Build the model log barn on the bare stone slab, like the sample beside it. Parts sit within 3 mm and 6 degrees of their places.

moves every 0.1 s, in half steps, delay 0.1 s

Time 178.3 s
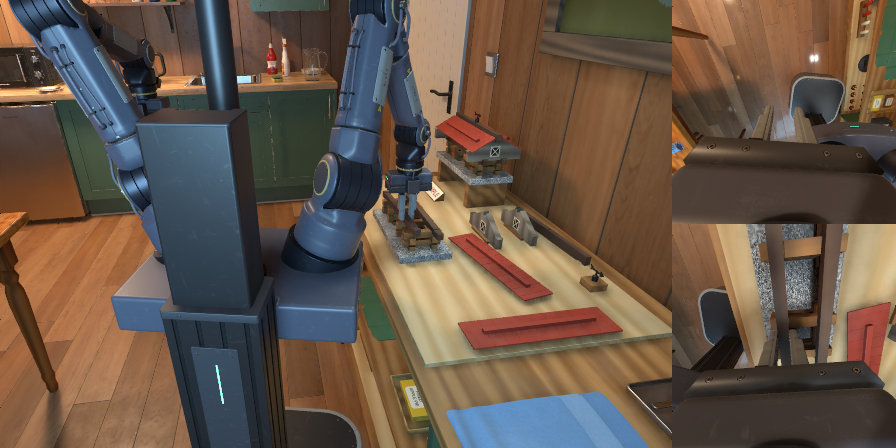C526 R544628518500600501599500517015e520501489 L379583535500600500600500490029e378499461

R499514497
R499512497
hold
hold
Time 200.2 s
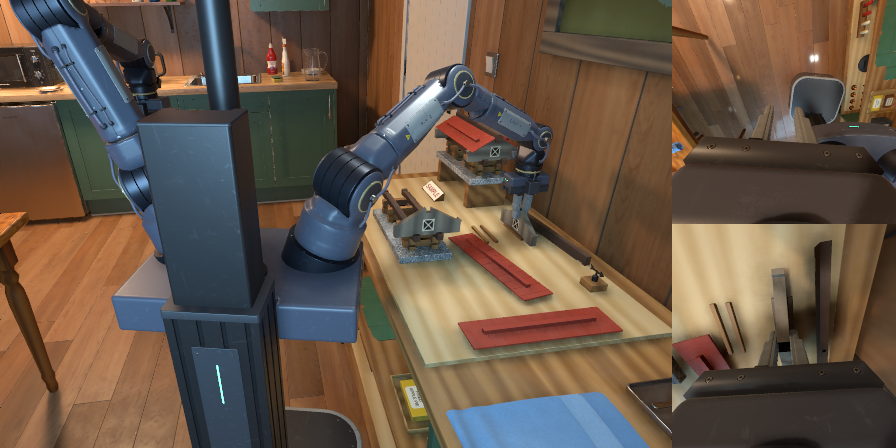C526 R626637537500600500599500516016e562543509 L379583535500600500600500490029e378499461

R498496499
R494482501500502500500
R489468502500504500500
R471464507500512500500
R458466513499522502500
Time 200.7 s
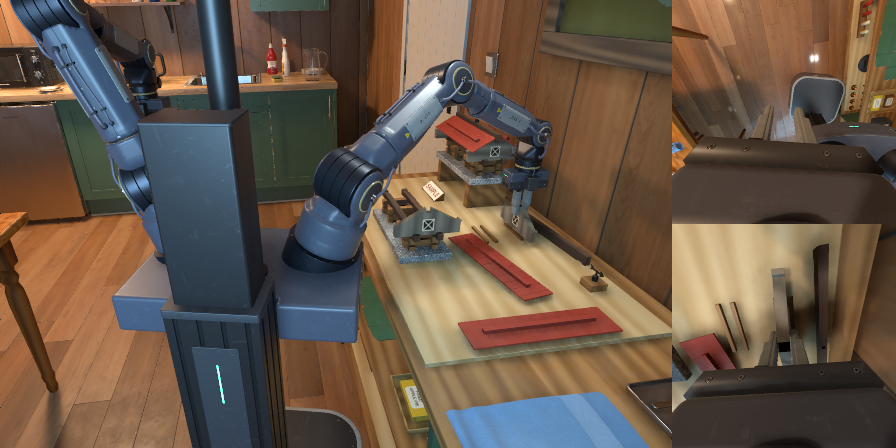C526 R624632537500600500599500512016e559539509 L379583535500600500600500490029e378499461

R447468517500528500500
R441470520500532500500e452462514
R434470523500534500500e447462515
R431470523500536500500e448464513
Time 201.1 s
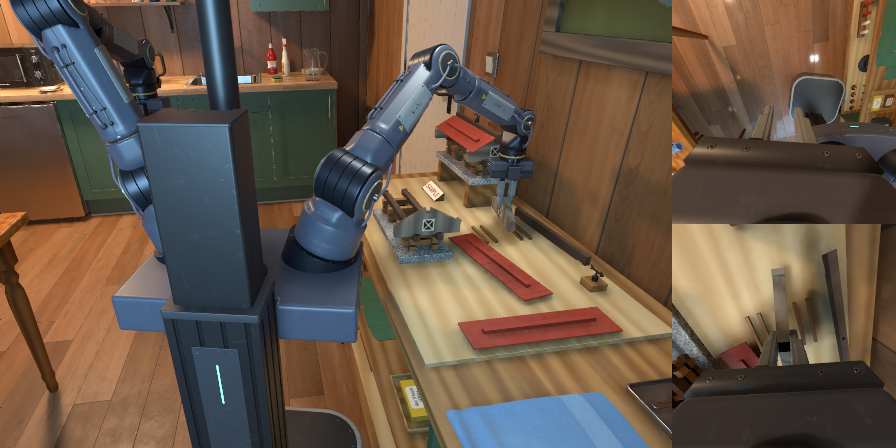C526 R612626542500600500599500489016e550531511 L379583535500600500600500490029e378499461

R429472522500538500500e448464509
R428472524502538501500e447466507
R429472522502536501500
R431470523500536500500
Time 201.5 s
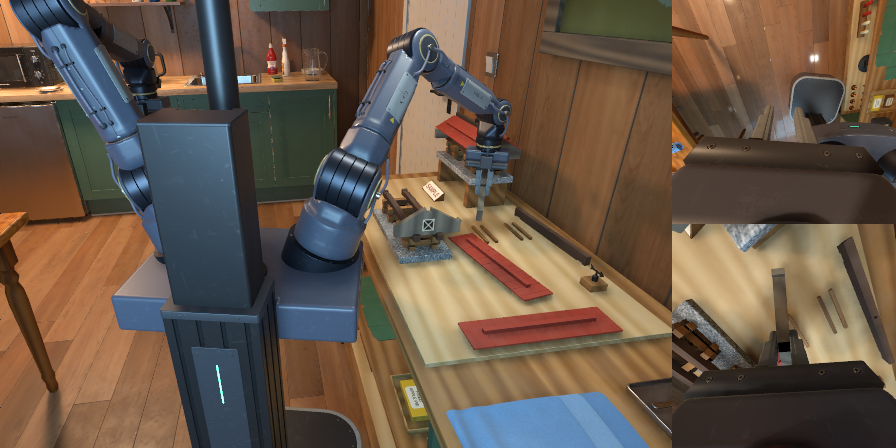C526 R598621547500600501593500463016e539523513 L379583535500600500600500490029e378499461

R427470526499538502500
R427472526499540502500
R428472524500538500500
R428470524500538500500
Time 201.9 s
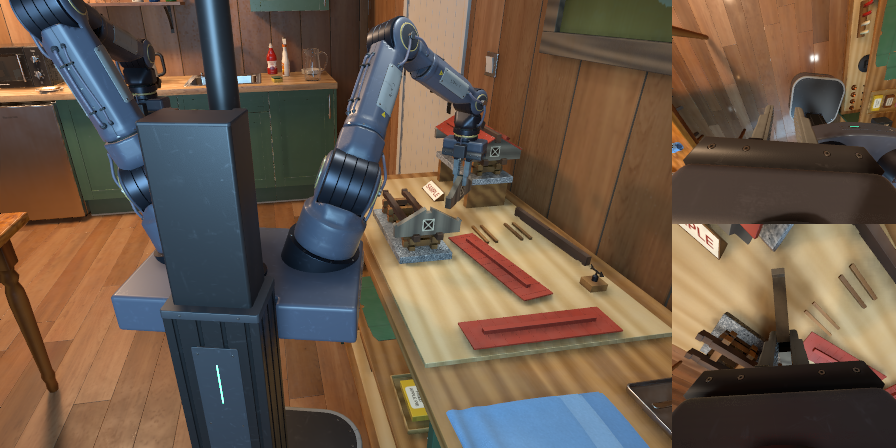C526 R583615553500600500579500439016e527518513 L379583535500600500600500490029e378499461

R429470522500538500500
R429472522500538500500e443488502
R428472524500538500500e440490503
R428472524500538500500e443492502
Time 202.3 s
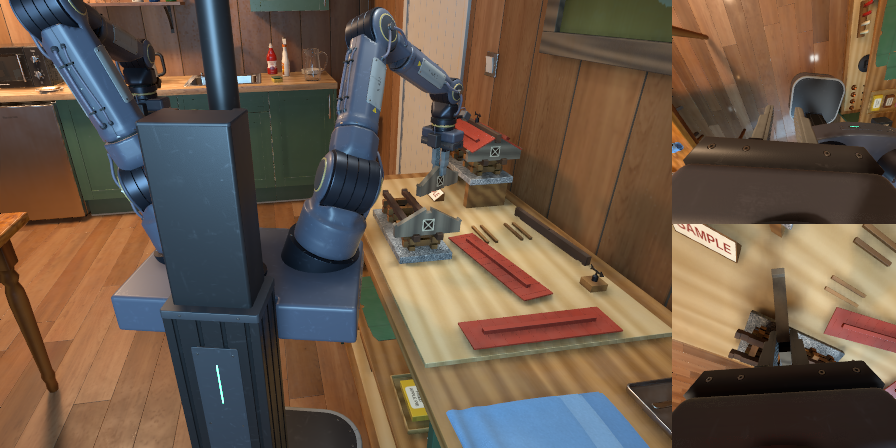C526 R568609558501600500559500419016e515514513 L379583535500600500600500490029e378499461

R430472525500538500500e447494500
R431474523499538502500e448496499
R435480521502536501500e451500501
R439488519502532501500
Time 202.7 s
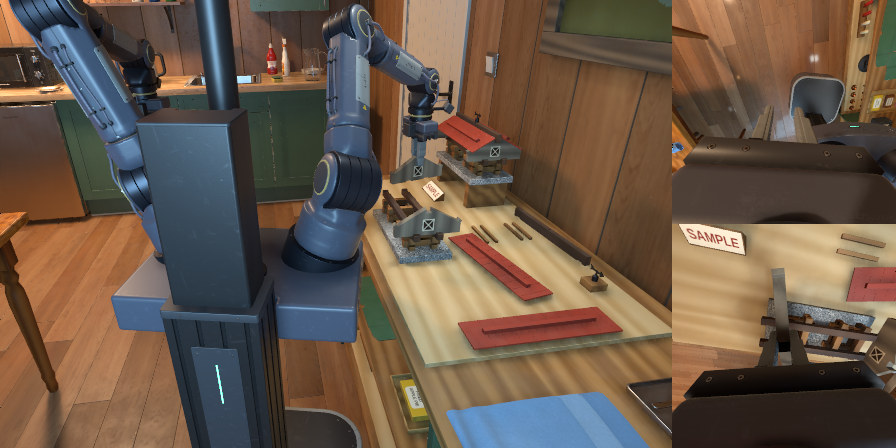C526 R553604563500600500535500406016e503513512 L379583535500600500600500490029e378499461

R447502517500528500500
R457514514500524500500
R472526510500516500500
R485530504500508500500
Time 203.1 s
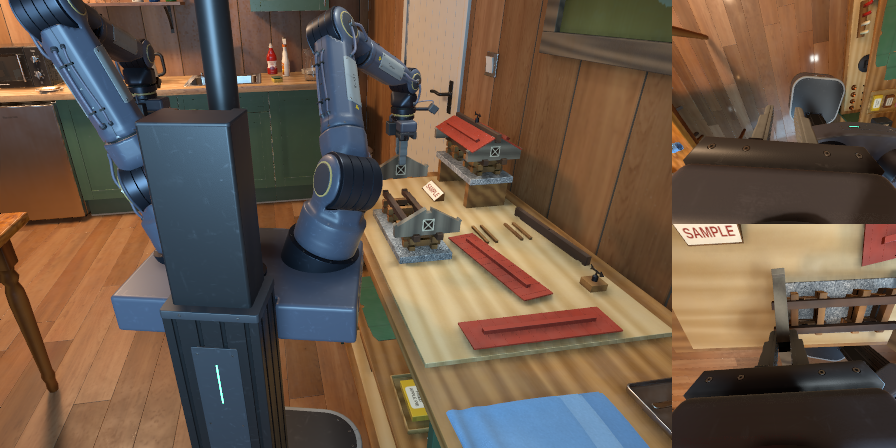C526 R544607567500600500518500402016e496515514 L379583535500600500600500490029e378499461

R493530500
R497524498502502501500
R501516498
R501512498
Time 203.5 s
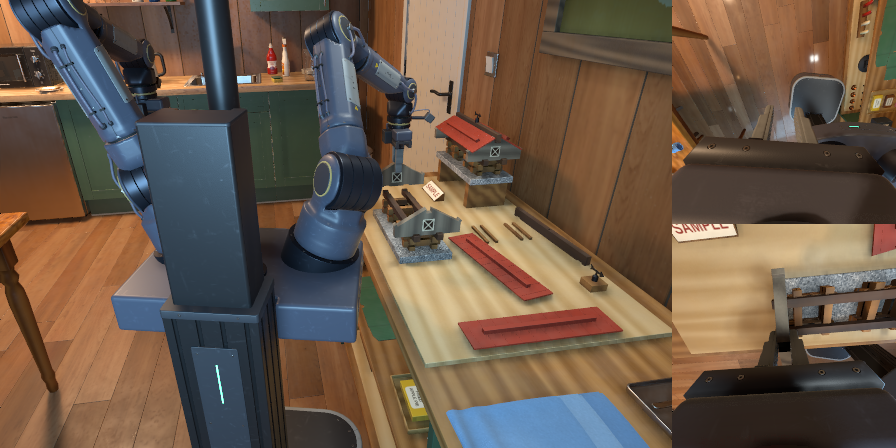C526 R543613567500600500516500401016e496517516 L379583535500600500600500490029e378499461

R501508498
R501506498
hold
R499502497
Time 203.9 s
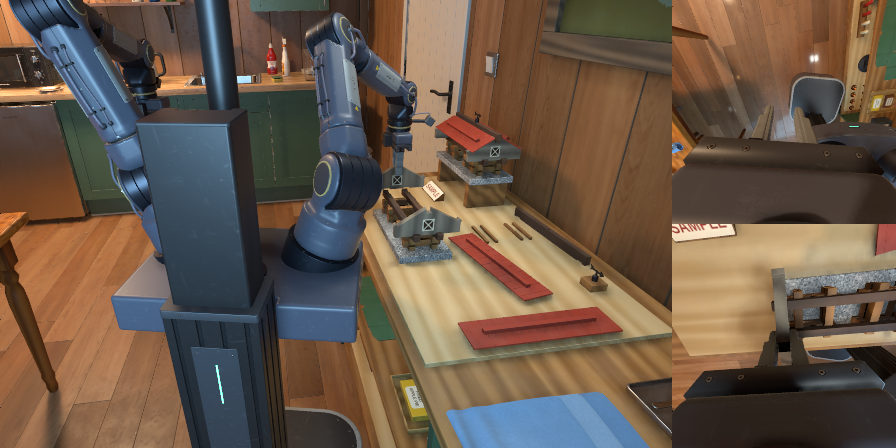C526 R543614567500600500516500401016e497517516 L379583535500600500600500490029e378499461

hold
R499502497
hold
hold
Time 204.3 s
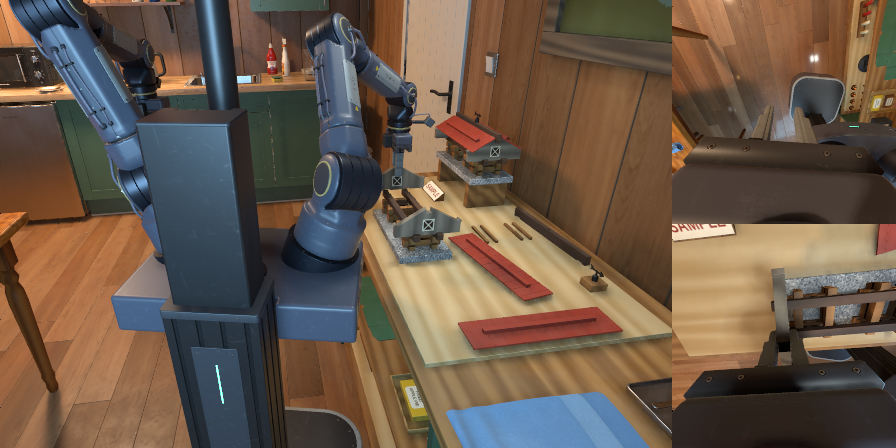C526 R543615567500600500516500401016e497518517 L379583535500600500600500490029e378499461

hold
hold
hold
R503498499
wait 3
